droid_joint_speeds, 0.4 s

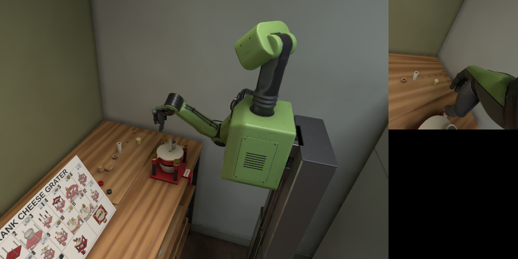R joints 12 33 125 -110 57, 466 -367 1105, 9 -5 -99, 56 -82 9, 42, tips 16 18 124, 24 74 125, 7 75 125, -10 40 66. Torso joints 853. Base. Camera 125 710 1849, 13 -82 -56, -97 -21 9

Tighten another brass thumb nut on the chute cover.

[-0.01, 0.01, 0.01, 0.00, 0.01, 0.57, 0.000, 0.000, 0.000, 0.000, 0.000, 0.000, 0.000, 0.000, 0.000, 0.000, 0.000, 0.000, 0.000, 0.000, 0.000, -0.130]
